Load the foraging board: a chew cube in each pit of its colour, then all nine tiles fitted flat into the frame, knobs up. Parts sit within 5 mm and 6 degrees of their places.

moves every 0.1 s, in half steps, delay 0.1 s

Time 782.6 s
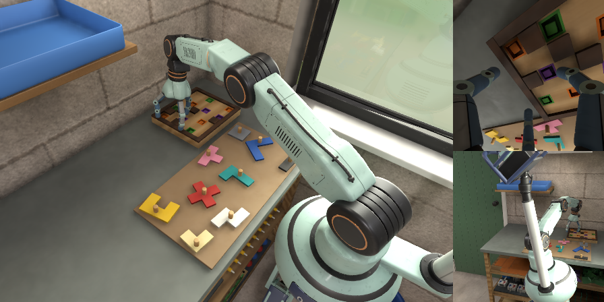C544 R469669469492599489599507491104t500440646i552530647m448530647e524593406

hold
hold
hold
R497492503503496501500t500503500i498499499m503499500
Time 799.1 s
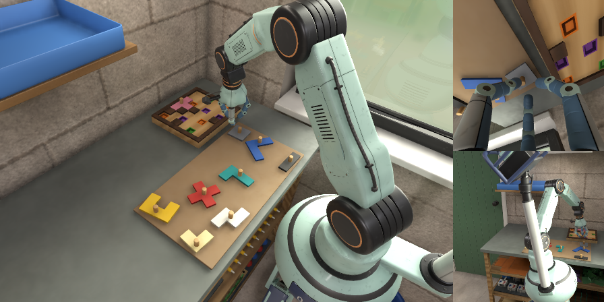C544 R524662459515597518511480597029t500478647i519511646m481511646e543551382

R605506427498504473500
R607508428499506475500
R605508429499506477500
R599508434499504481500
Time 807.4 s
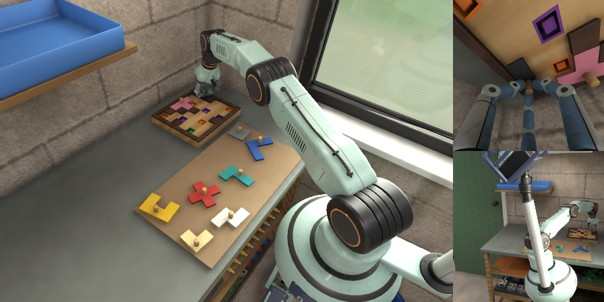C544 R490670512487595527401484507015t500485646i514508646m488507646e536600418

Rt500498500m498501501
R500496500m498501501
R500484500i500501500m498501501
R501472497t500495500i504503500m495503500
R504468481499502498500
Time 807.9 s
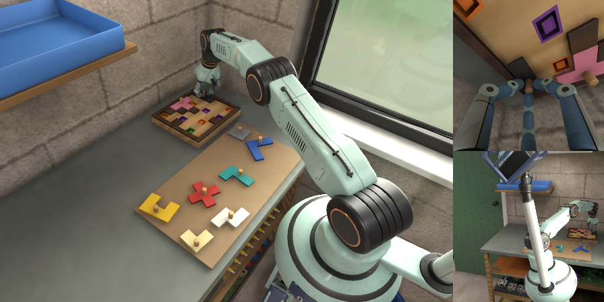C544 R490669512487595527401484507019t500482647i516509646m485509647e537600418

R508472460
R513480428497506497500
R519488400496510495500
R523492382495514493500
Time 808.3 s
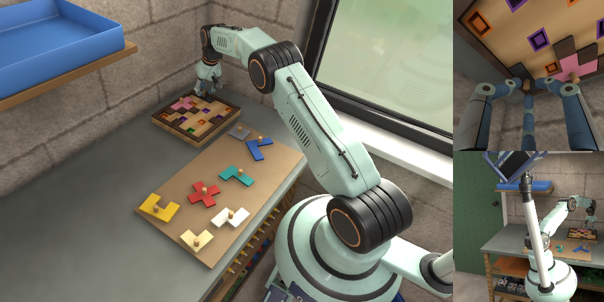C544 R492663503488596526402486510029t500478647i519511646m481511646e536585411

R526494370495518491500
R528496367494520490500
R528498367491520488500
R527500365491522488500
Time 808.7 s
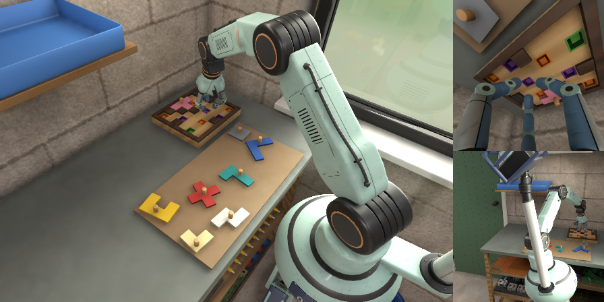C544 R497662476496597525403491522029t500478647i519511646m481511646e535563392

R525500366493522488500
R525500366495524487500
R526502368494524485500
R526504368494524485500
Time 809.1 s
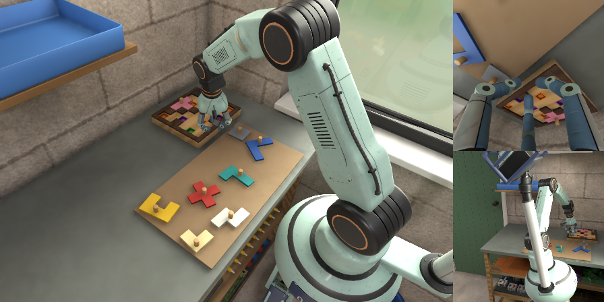C544 R502662447507598521408499538029t500478647i519511646m481511646e536551374

R526504368495524487500
R525504366497522486500
R525504366497522486500
R526506368498522488500
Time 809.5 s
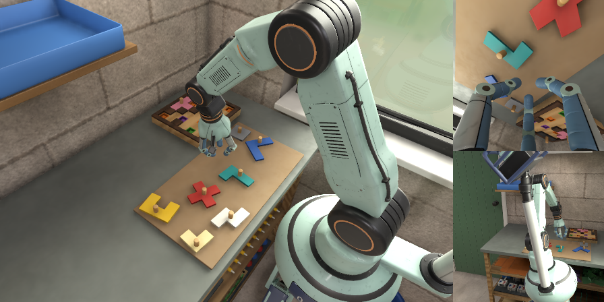C544 R508663418520597517416508553029t500478647i519511646m481511646e537545358

R525508370498520488500
R523508377498516490500
R521510389499512492500
R519512407498510494500
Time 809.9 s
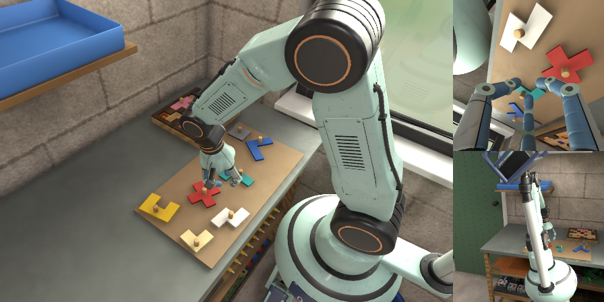C544 R513664389529595513424514564029t500478647i519511646m481511646e540541344

R515512428499506496500
R507516457
R502518478
R501512491
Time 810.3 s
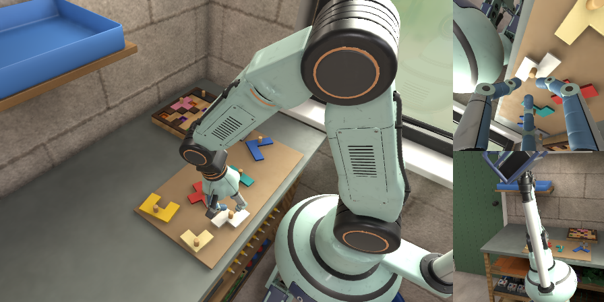C544 R517667373532594512428516567029t500478647i519511646m481511646e542540337

R499506498
hold
hold
hold
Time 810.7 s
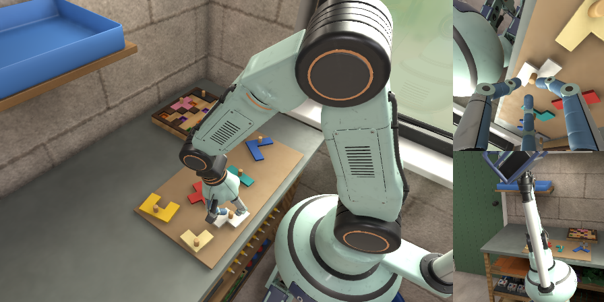C544 R517669372532594512428516567029t500478647i519511646m481511646e541541337

R500510500t500501500i499499500m500499500
R500522500t500504498i495497498m505497498
R500528500t500503500i497498500m503498500
R500528500498500501500t500504499i496497498m505497498
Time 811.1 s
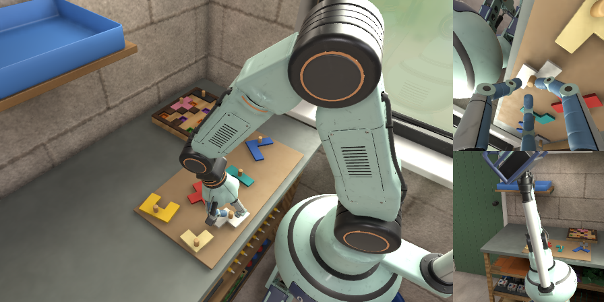C544 R517672372532594511428516567024t500480646i517510646m483510646e539542337

R500518500t500502501i498499501m502499501
Rt500503501i498499501m502499501
Rt500503501m502499502
Rt500504500i497498500m503498500
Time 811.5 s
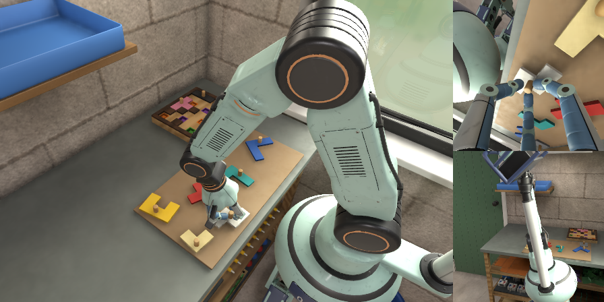C544 R516675372532594511428517567018t500483647i515509646m485508646e536543339

Rt500505500i496498500m504498500
Rt500505500i496498500m505497500
Rt500501500i500500501
Rt500505497i493496496m507496496
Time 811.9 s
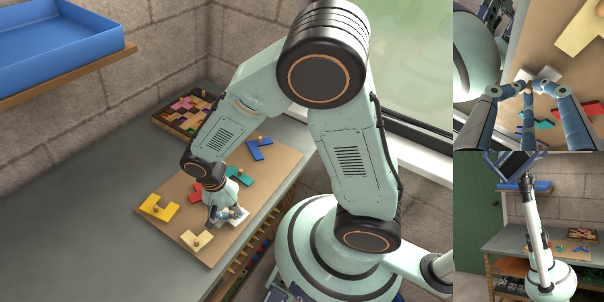C544 R516675372532594511428517567012t500487647i513507647m488507648e536543339

Rt500511494i486491491m515492490
R500498500t500516491i480488486m520489485
R500486500
R499474503m518490488
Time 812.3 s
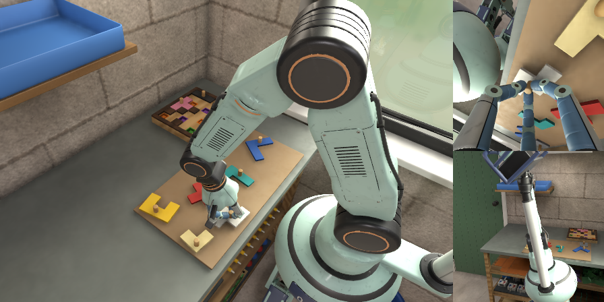C544 R516674372532594511428517567009t500488646i511506646m490506646e537543338

R494468517i481490488
R489470537500496500500
R482472563500486500500
R476474587500476500500
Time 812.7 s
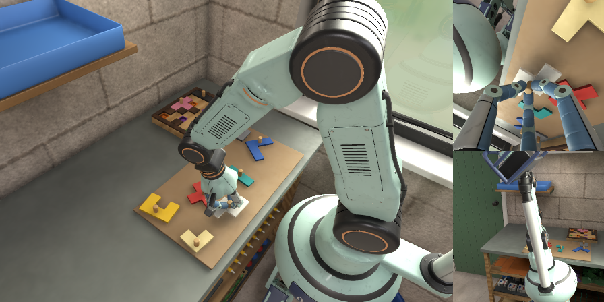C544 R515668378531594511426517565009t500488646i511506646m490506646e540541339

R473476603501466502500
R471478612499458503500
R469484619499452503500
R468490622499450503500
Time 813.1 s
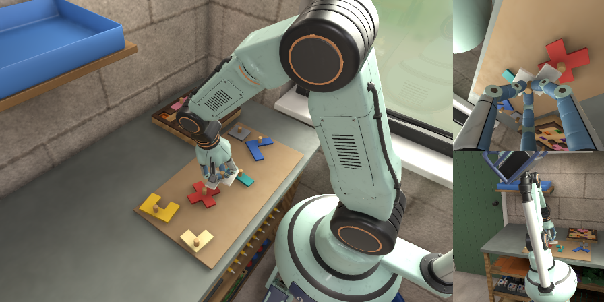C544 R509662401526595518411516543009t500488646i511506646m490506646e539542347

R467494620499448503500
R468496616499446503500
R471496612500446504500
R471496612500444504500
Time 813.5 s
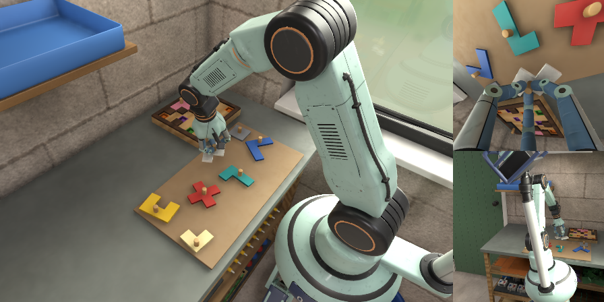C544 R502661427516596524401515506009t500488646i511506646m490506646e536546359

R470496610499446503500
R469496613498446501500
R468496617499446503500
R468496617499446503500
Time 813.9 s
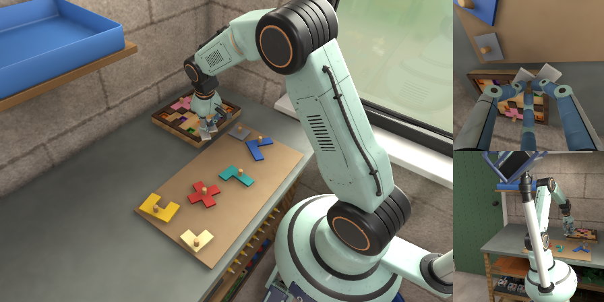C544 R496660452505596526407514466009t500488646i511506646m490506646e534552373

R468496622498446501500
R467498624498450501500
R466500623499454503500
R466500616501460502500
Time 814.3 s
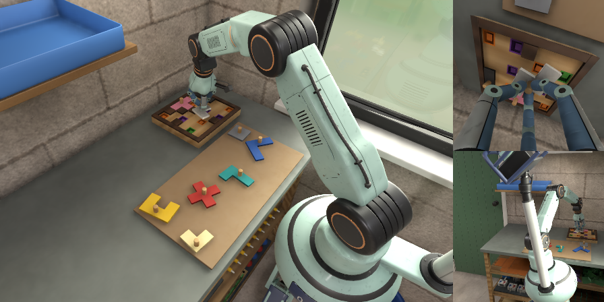C544 R490659478495597523427513433009t500488646i511506646m490506646e533564391

R471502601500470500500
R476506582500480500500
R481516557501490502500
R489524537
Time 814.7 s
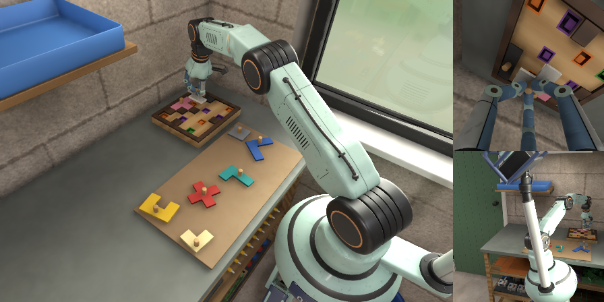C544 R484659498491597521441512420009t500488646i511506646m490506646e532586409

R495526519
R498524507
R498516501
R499510498
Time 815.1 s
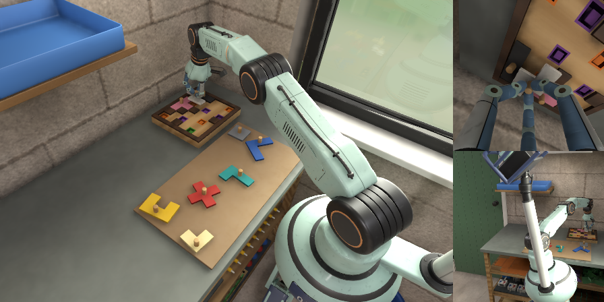C544 R483665502491597521442512420009t500488646i511506646m490506646e532596414

R500506500
hold
R500502500
hold
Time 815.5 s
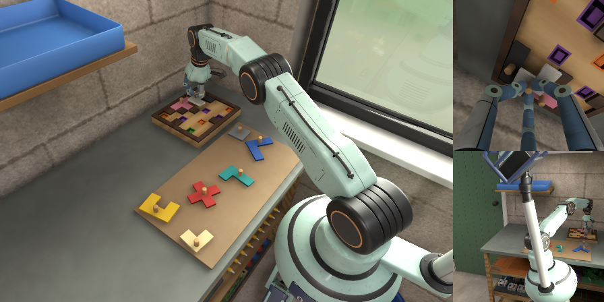C544 R483666502490597522441512420009t500488646i511506646m490506646e532596414

Ri482489488
hold
hold
R500504500502500499500
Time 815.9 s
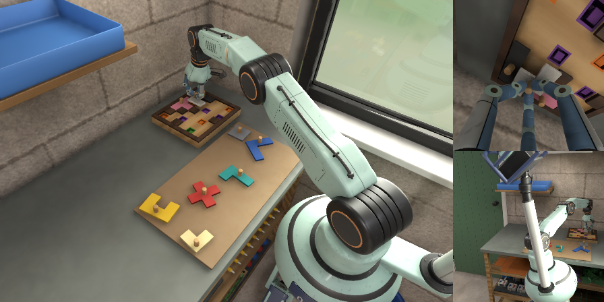C544 R483666502490597522441512420009t500488646i511506646m490506646e532596414

R499508498506500498500
R499510498505500496500
R499508498503500497500
R500506500
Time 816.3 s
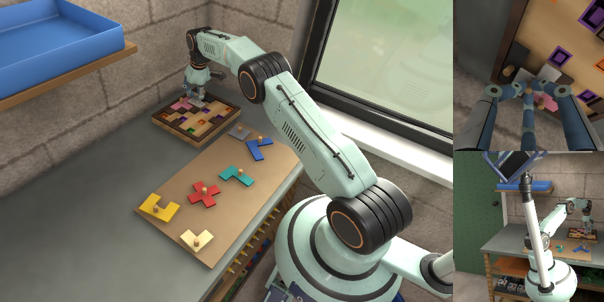C544 R483667502492597524442515420009t500488646i512506646m490506646e531595412

R500504500
R500506500
R500508500
R500508500
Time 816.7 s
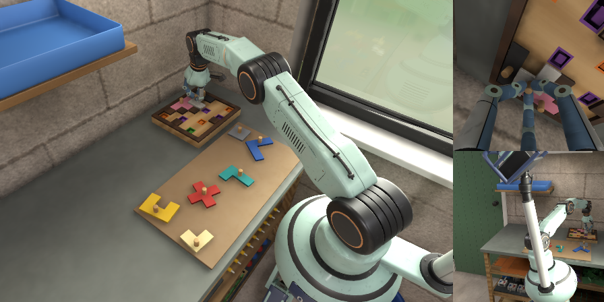C544 R483669502493597525442516420009t500488646i512506646m490506646e531595412

R498506501
R498504501
R500504500
hold
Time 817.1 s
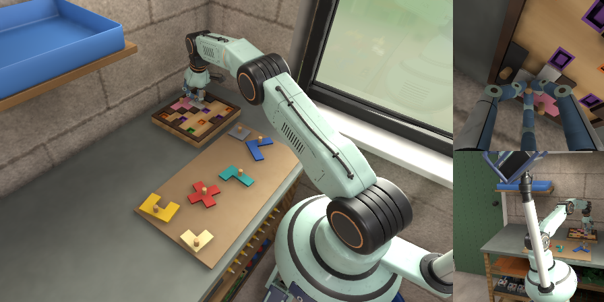C544 R483670502493597525442516420009t500488646i511506646m490506646e531596412

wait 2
Rt500509495i488493493m511494493
Rt500502499i498499499m502499499
Rt500498500i501501500m499501500
Rt500496500i503502500m497502500
Ri503502500
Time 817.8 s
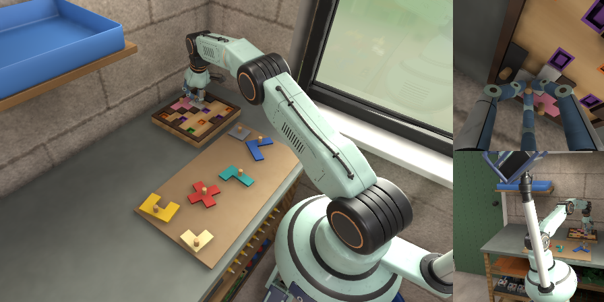C544 R483670502493597525442516420012t500486646i513507646m488507646e531596412

hold
Rt500498500m498501500
Rm498501500
R500494500
R500480500t500499501m498501501
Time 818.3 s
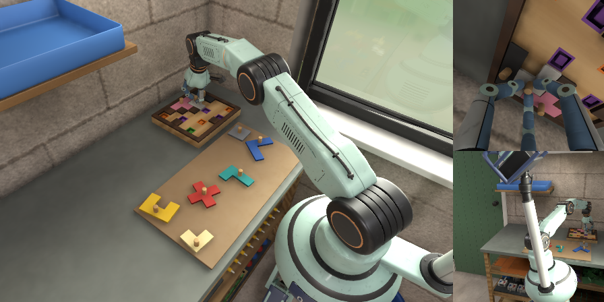C544 R483670502493597524442516420019t500483646i515509646m485508646e531596412

R500468496t500495501i504502501m495503501
R502468482500502500500
R504474460500504500500t500496500
R505480431499510503500i502501500
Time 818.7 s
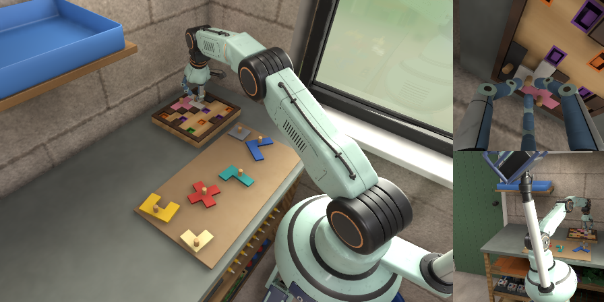C544 R483664499493597525441516421027t500478647i518510647m481511647e531591411

R510488404495518504500
R513492383493526505500
R513494373493532505500
R512496366491536505500
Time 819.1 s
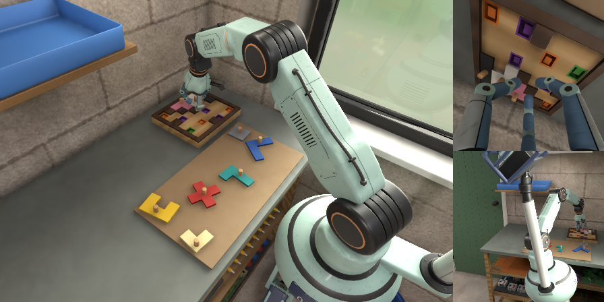C544 R485662477492597524429511431029t500477647i519511647m480511647e531571397

R512500366490538506500
R512502366490542506500
R513500368489544504500
R513500368489544504500
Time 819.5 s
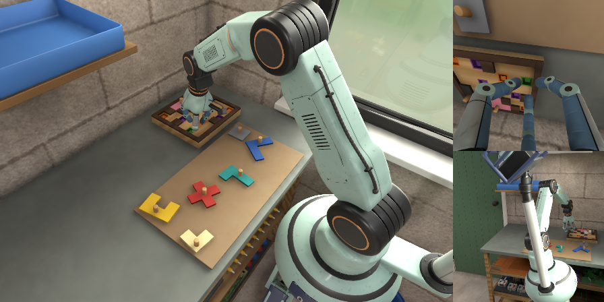C544 R487662448493598520411503454029t500477647i519511647m480511647e533555378

R513502368489544504500
R511504367489546504500
R512504366489546504500
R511504369491544504500
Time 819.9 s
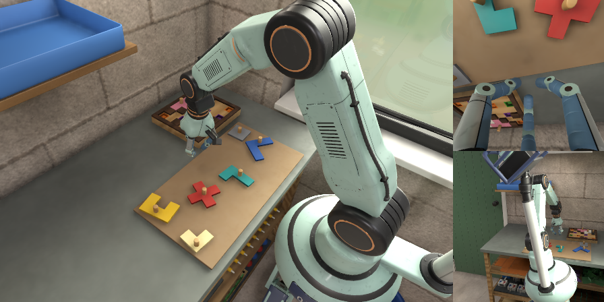C544 R490662419495599516401497486029t500477647i519511647m480511647e536546361

R512506366490544502500
R512506366490542502500
R511506369490540502500
R511508369492538501500
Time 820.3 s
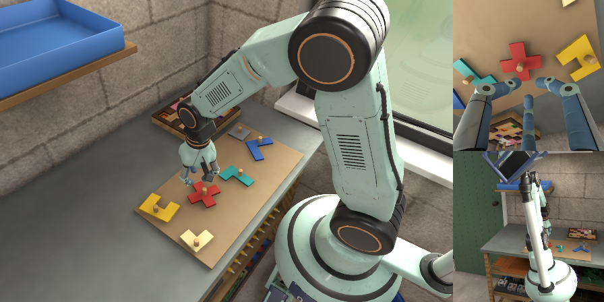C544 R492663390496599511402494518029t500477647i519511647m480511647e541541345

R509510370492536501500
R509510379494530500500
R508510394494522500500
R506512412496514500500
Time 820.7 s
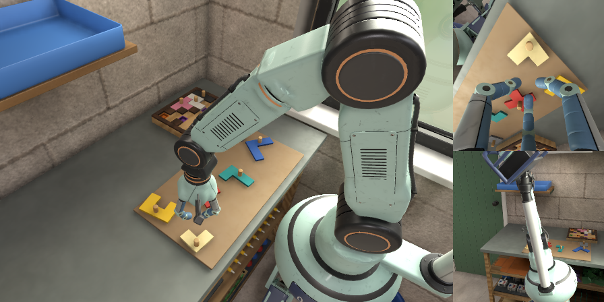C544 R494665363497600509409494541029t500477647i519511647m480511647e547538333

R504514434
R502518461
R501516480
R500510494498500501500
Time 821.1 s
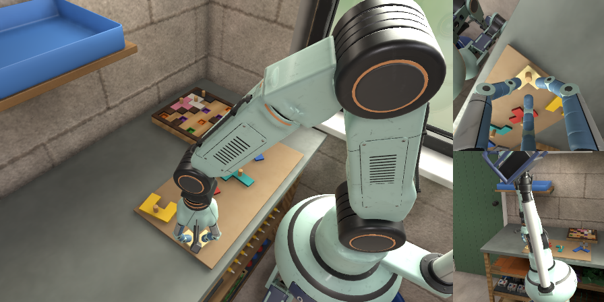C544 R495669351498600508411495546029t500477647i519511647m480511647e548538328

R499504498
hold
hold
R498510501
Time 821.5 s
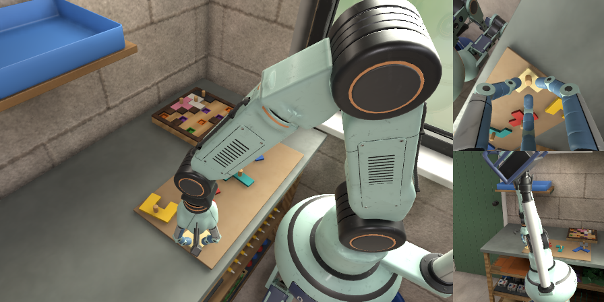C544 R495670350497600507411494546029t500477647i519511647m480511647e547539328

R498522501498500501500t500501500i499500500m502499500
R499528498t500504499i494497498m506497498
R500528500t500505500i495498500m505497500
R502516499t500505500i496498500m504497500
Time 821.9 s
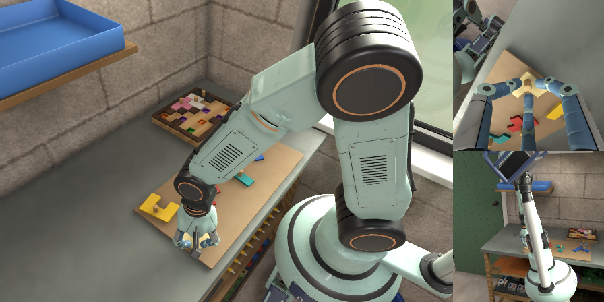C544 R495674350497600506411495546024t500480646i517510646m483510646e543540329

R500506500t500504501i497498501m503498501
R500500500t500505500i496497500m504497500
Rt500505500i496497500m505497500
Rt500506500i495497500m505497500
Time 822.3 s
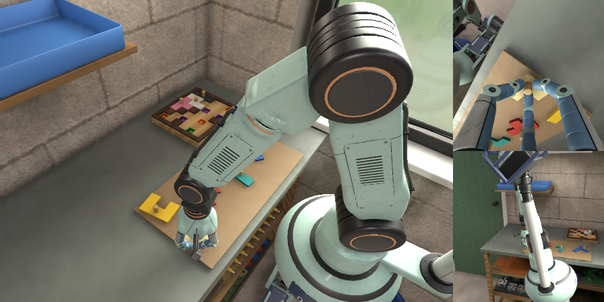C544 R495676350497600506411495546014t500485647i513507647m487507647e541541329

Rt500501499i499500499m501499499
Rt500506496i492495495m509495494
Rt500512493i484491490m516491489
Rt500516491i480488486m521488486
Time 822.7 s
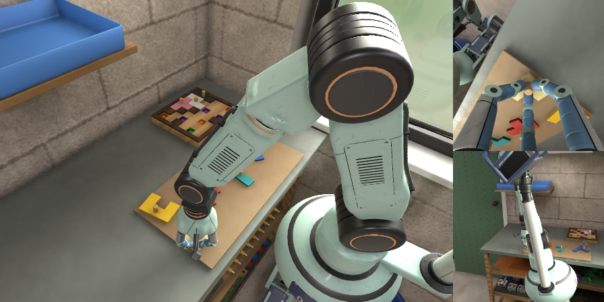C544 R495676350497600506411495546010t500487646i511506646m489506646e542541329

R500498500i480489487m519489487
R499488503
R497478510
R491476531
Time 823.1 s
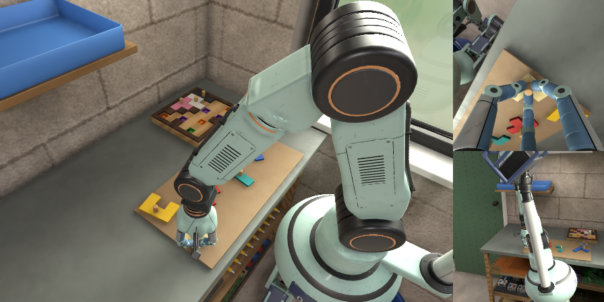C544 R495674351497600506411495546008t500488646i510506646m490506646e542541329

R483478556
R475480585
R470480604500498500500
R468480616500496500500
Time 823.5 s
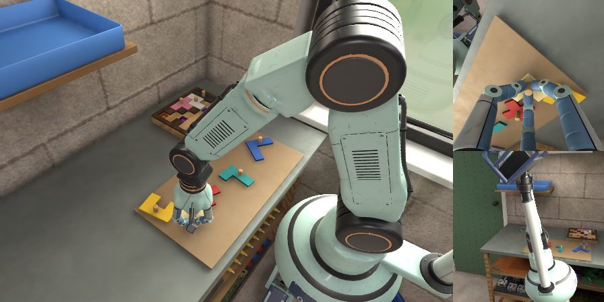C544 R491669365497600506411495545008t500488646i510506646m490506646e542540334

R465480621502496499500
R465486625502496499500
R464494623502496499500
R464498623502496499500
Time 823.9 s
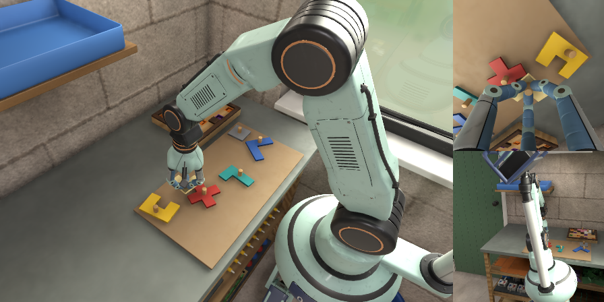C544 R483665395498600505409496542008t500488646i510506646m490506646e534545350

R464498623502496499500
R463498626500494500500
R463498626501494502500
R463498626503496501500
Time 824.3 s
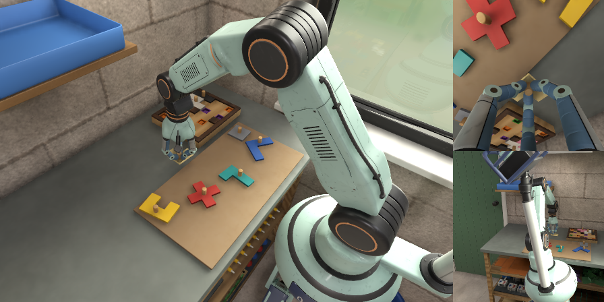C544 R476664419498600505408496539008t500488646i510506646m490506646e528552363

R464498623503496501500
R464498623500496500500
R464500623500496500500
R466502616
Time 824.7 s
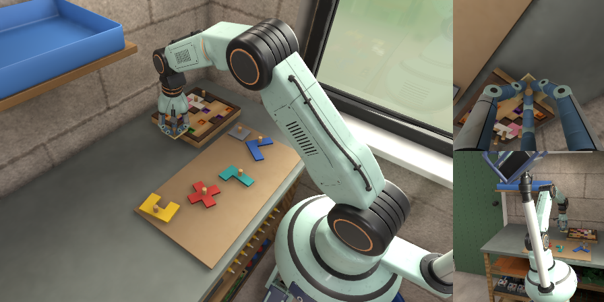C544 R469664447498600504407497536008t500488646i510506646m490506646e523565381

R470502604503498501500
R474504587
R477506567503498501500
R485508544
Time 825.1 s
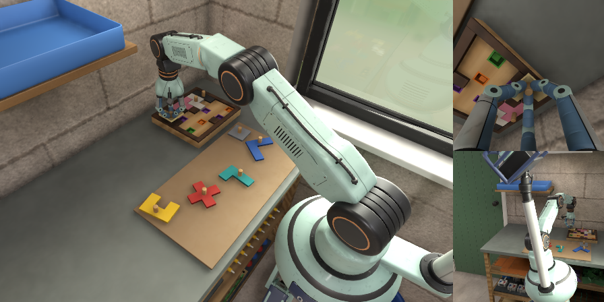C544 R464665468499600504406497535008t500488646i510506646m490506646e520586398

R490512525
R495510510
R497506503
R498502501
